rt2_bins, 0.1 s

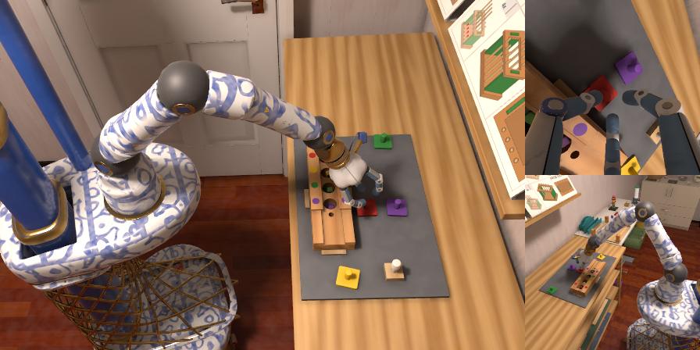R 612 -204 79, 46 -19 -87, 5 -97 24, 30, tips 0 -23 147, 20 11 146, -20 12 147. Base. Camera 203 -817 1093, 14 59 -79, 95 -31 -6

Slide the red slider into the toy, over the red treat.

0 130 128 121 128 128 128 200 128 128 128 128 128 128 128 128 128 128 128 128
